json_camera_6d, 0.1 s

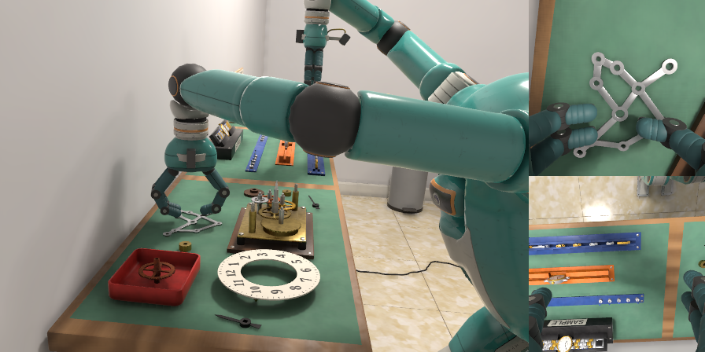R 117 -223 1224, -5 95 29, -8 29 -95, 126, tips 0 -75 146, 12 74 147, -12 74 147. L -134 71 897, -5 95 30, 99 0 16, 33, tips 0 26 129, 12 -25 130, -12 -24 130. Base. Camera 355, 5 -95 -30
{"right": {"position": [0.117, -0.223, 1.224], "rotation": [0.996, 0.070, -0.058, -0.076, 0.291, -0.954], "gripper": 0.126, "thumb": [0.000, -0.075, 0.146], "index": [0.012, 0.074, 0.147], "middle": [-0.012, 0.074, 0.147]}, "left": {"position": [-0.134, 0.071, 0.897], "rotation": [-0.150, -0.303, 0.941, 0.987, 0.001, 0.158], "gripper": 0.033, "thumb": [0.000, 0.026, 0.129], "index": [0.012, -0.025, 0.130], "middle": [-0.012, -0.024, 0.130]}, "base": [0.000, 0.000, 0.000]}

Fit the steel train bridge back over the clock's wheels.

{"right": {"position": [0.117, -0.223, 1.224], "rotation": [0.996, 0.070, -0.058, -0.076, 0.291, -0.954], "gripper": 0.126, "thumb": [0.000, -0.075, 0.146], "index": [0.012, 0.074, 0.147], "middle": [-0.012, 0.074, 0.147]}, "left": {"position": [-0.135, 0.084, 0.899], "rotation": [-0.137, -0.303, 0.943, 0.989, 0.007, 0.146], "gripper": 0.032, "thumb": [0.000, 0.025, 0.130], "index": [0.012, -0.024, 0.131], "middle": [-0.012, -0.024, 0.130]}, "base": [0.000, 0.000, 0.000]}
